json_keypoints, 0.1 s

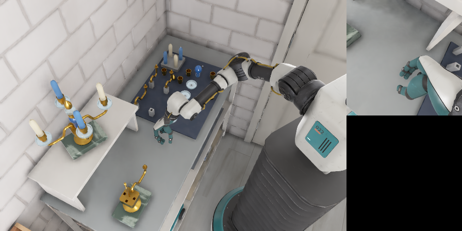R 370 -459 61, 0 47 -88, 67 -66 -35, 22, tips 15 28 125, 24 66 125, 7 66 125, -10 41 66, -22 39 59. Base. Camera 697 174 1272, -29 -50 -82, -86 51 -1
{"arm": {"points": [369.5, -515.7, 167.1, 355.6, -445.1, 68.7, 383.9, -473.0, 53.9], "thumb": [15.2, 28.3, 124.6], "index": [23.6, 65.7, 125.4], "middle": [6.7, 65.6, 124.9], "ring": [-10.1, 40.6, 65.5], "little": [-21.7, 39.3, 59.2]}, "base": [0.0, 0.0, 0.000]}

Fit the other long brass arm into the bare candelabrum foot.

{"arm": {"points": [355.0, -569.1, 163.1, 345.8, -496.9, 65.4, 372.0, -526.9, 50.0], "thumb": [15.1, 28.4, 124.6], "index": [23.5, 65.9, 125.3], "ring": [-10.1, 40.4, 65.8], "little": [-21.1, 39.1, 59.3]}, "base": [0.1, 0.0, 0.000]}
